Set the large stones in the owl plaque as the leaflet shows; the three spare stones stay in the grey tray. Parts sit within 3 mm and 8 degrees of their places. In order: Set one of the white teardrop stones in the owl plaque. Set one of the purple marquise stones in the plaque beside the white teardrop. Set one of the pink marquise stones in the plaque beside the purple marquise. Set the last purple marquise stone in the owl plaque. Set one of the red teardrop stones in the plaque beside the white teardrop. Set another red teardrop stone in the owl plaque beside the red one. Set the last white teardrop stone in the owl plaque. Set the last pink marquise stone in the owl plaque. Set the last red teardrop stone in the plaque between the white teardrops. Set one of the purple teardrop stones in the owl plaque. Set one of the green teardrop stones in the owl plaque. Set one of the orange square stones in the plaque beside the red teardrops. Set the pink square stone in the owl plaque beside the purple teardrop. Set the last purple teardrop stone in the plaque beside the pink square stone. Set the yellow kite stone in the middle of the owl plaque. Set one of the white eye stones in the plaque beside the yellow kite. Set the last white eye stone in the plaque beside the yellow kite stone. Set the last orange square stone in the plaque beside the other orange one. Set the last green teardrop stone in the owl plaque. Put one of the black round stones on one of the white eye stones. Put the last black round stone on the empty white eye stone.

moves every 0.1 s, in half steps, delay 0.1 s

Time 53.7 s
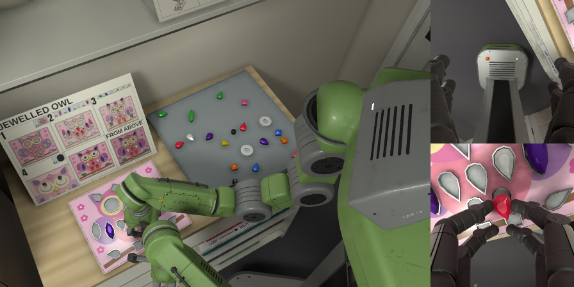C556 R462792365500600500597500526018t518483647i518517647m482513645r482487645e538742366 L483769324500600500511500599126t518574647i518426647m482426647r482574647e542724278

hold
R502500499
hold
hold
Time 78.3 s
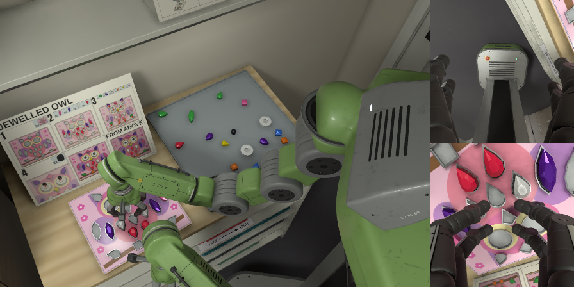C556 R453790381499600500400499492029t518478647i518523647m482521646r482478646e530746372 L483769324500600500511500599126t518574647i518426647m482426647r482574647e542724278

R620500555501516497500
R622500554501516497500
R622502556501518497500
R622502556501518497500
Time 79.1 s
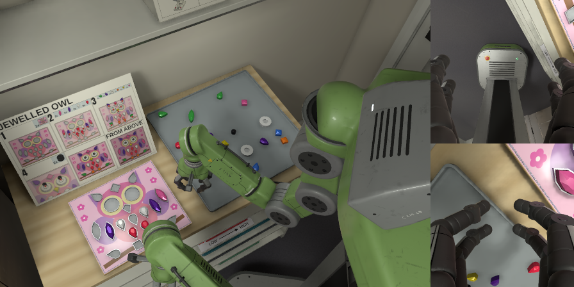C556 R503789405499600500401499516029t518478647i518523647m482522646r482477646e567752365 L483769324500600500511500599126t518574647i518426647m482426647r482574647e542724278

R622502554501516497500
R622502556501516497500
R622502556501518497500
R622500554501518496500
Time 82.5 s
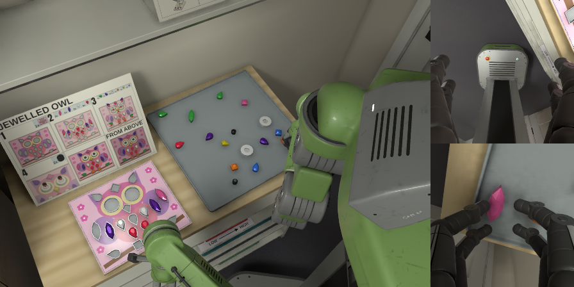C556 R587795443506599510417500555029t518478647i518523647m482522646r482477646e565753365 L483769324500600500511500599126t518574647i518426647m482426647r482574647e542724278

R493498511
R493498511
R494498508
hold
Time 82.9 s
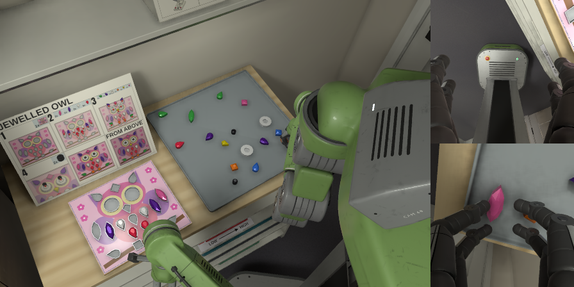C556 R586795446506599510417500555029t518478647i518523647m482522646r482477646e565753367 L483769324500600500511500599126t518574647i518426647m482426647r482574647e542724278

R501494497
R507490496
R515488500
R513492502
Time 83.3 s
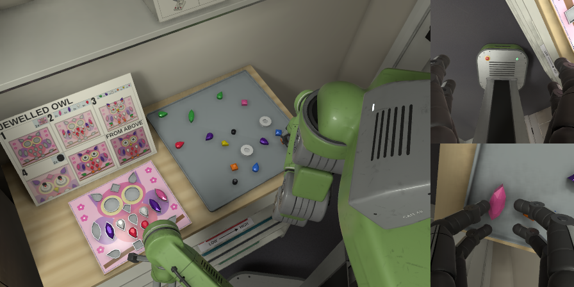C556 R587793446506599510417500555029t518478647i518523647m482522646r482477646e565752368 L483769324500600500511500599126t518574647i518426647m482426647r482574647e542724278

hold
hold
hold
R503494495505502496500t500499500i500501500m500501500r500499500
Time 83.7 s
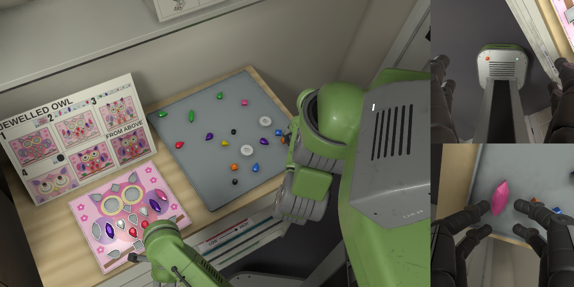C556 R588793446506599510417500555029t518478647i518523647m482522646r482477646e566752368 L483769324500600500511500599126t518574647i518426647m482426647r482574647e542724278

R503492495508502493500
R502494493508502493500
R503496495509502495500
R503500497
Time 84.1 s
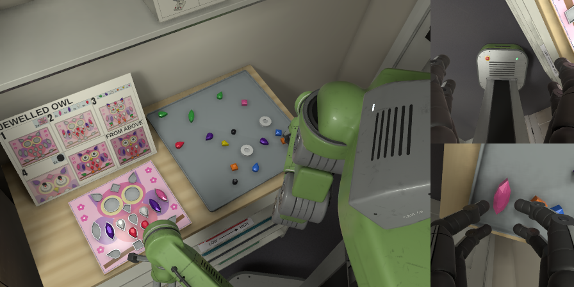C556 R588792446511598515417500556030t518477647i518523647m482523646r482477647e565753364 L483769324500600500511500599126t518574647i518426647m482426647r482574647e542724278

hold
R499502498
hold
hold
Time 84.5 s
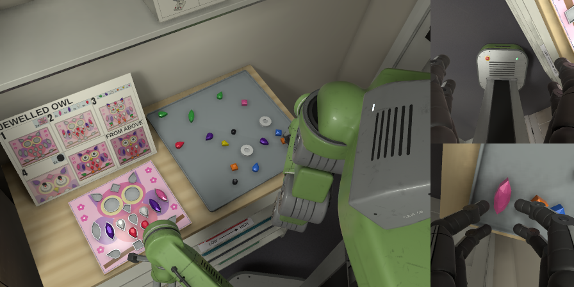C556 R588793446511598516418500557030t518477647i518524647m482523646r482477647e564753363 L483769324500600500511500599126t518574647i518426647m482426647r482574647e542724278

hold
R502510499
R502522499
R502522499
R502514499
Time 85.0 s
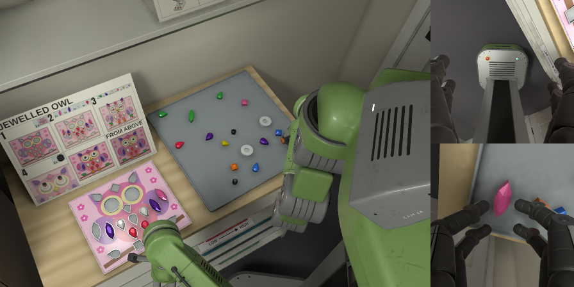C556 R588796446511598516418500557030t518477647i518524647m482523646r482477647e564753363 L483769324500600500511500599126t518574647i518426647m482426647r482574647e542724278

R501508497
hold
hold
hold
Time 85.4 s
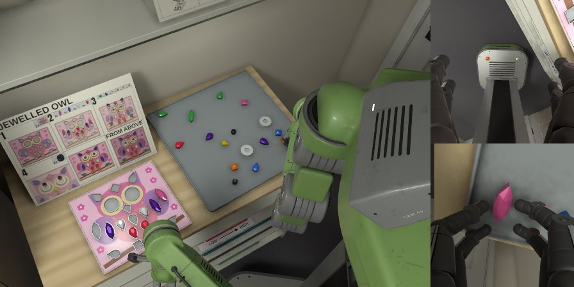C556 R588797446511598516418500557030t518477647i518523647m482523646r482477647e564753363 L483769324500600500511500599126t518574647i518426647m482426647r482574647e542724278

Rt500503500i500497500m500498500r500503500
Rt500505500i500495500m500496500r500505500
Rt500505500
R502500499t500505500i500495500m500496500r500505500
Rt500504500i500495500m500496500r500505500
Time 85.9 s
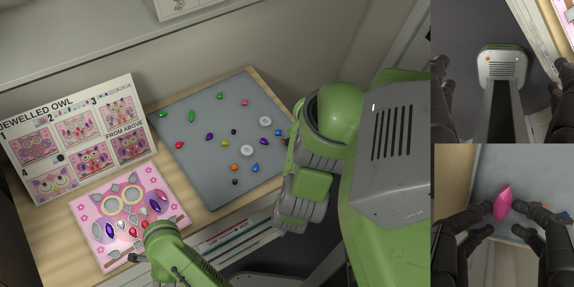C556 R588797446511598516418500557021t518482647i518519647m482519646r482481647e564753363 L483769324500600500511500599126t518574647i518426647m482426647r482574647e542724278

Rm500496500
Rt500502499i500496499m500497499r500503499
Ri500496498
R502498499t500505499i500494498m500497499r500503499
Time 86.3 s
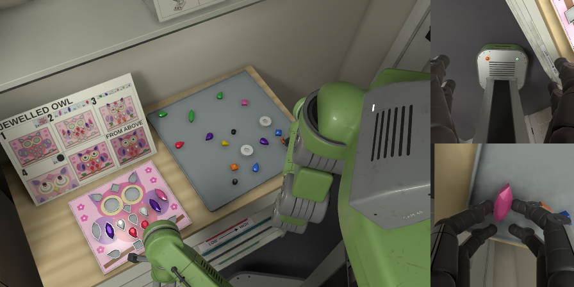C556 R588797446511598516418500557019t518483647i518518647m482515646r482486646e564753363 L483769324500600500511500599126t518574647i518426647m482426647r482574647e542724278

R502488499
R499474498
R489466493500498500500
R475466487500494500500
